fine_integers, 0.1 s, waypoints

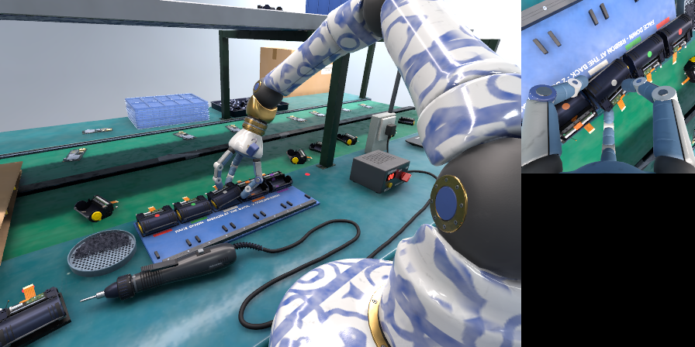R 570 -57 52, 1 45 -89, 88 43 23, 59, tips 0 -41 146, 27 16 145, -35 21 147. Base. Camera 41 283 399, 69 -57 -44, -63 -78 3
57048,-5726,5166,-14548,-24524,-5935,5933,0,-4113,14642,2672,1560,14508,-3484,2149,14652,0,0,0

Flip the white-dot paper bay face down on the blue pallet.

57056,-5699,4954,-14455,-24356,-6207,4504,0,-3501,14535,2660,1564,14514,-2897,1429,14514,55,7,-5
